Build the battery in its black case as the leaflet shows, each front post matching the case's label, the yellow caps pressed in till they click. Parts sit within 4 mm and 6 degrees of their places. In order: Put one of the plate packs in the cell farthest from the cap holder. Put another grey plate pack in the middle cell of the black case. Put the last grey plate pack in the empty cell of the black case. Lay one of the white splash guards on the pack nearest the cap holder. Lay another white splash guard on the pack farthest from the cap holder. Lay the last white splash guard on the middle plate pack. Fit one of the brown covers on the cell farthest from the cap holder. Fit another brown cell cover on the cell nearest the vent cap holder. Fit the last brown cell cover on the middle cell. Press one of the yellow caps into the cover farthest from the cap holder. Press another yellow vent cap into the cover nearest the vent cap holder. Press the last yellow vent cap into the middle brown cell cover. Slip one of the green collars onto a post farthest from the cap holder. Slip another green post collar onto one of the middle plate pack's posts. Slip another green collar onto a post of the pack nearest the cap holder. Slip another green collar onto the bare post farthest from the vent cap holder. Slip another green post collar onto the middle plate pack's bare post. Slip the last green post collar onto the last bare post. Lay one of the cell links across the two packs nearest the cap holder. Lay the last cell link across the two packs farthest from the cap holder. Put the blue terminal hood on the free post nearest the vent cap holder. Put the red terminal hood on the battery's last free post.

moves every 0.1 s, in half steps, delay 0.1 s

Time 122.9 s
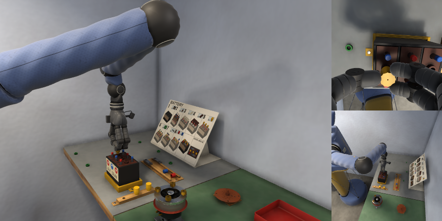C513 R447605512501600494556494417011t500481658i515514660m485515661e491481426

hold
hold
hold
hold
R497500500t500507497i500493496m500491495
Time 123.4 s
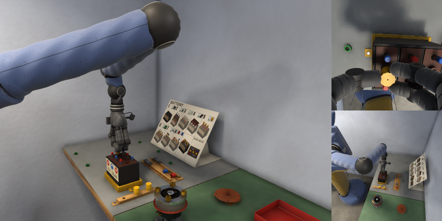C513 R447606511501600494556494417011t500481658i515514660m485515661e492482426

R497502500t500512494i500489494m500487492
R497506500t500514493i500488493m500486491
R497510500t500516492i500487492m500484490
R497516500t500517491i500485492m500483490
R497522500t500519490i500484491m500481489
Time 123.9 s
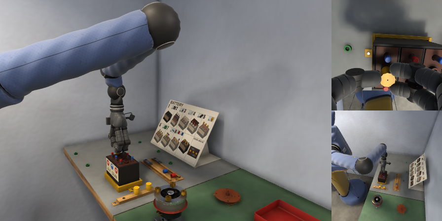C513 R447607511501600494556494417011t500481658i515514659m485515660e492483427

R497526500t500520488m500482491
R499528499
R499528499m500482491
R499528499
hold
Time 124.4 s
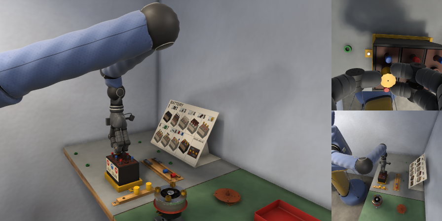C513 R447607512501600494556494417011t500482657i515514658m485516659e492483427

hold
R499512499
R499498499
R499490499
R497484497e497490491
R496484499
hold
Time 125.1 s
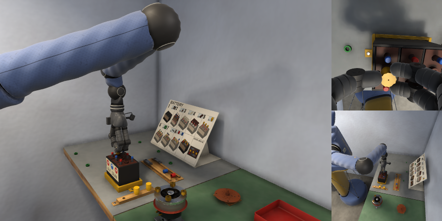C513 R447606512501600494556494417011t500482658i515514660m485516661e492482426

Rt500516490i500485492m500484491
Rt500513492i500488493m500486492
R497500500t500510494i500491495m500489494
R497506500t500504498i500497498m500496498
R497510500t500499500i500501500m500501500
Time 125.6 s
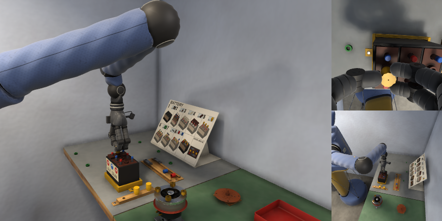C513 R447605511501600494556494417011t500482658i515514660m485516661e491482426

R497508500t500498500i500502500m500502500
Rt500496500i500504500m500504500
Rt500496500i500505500m500505500
R499496499t500488500i500514500m500513499
R500482497t500491501i500512500m500510499
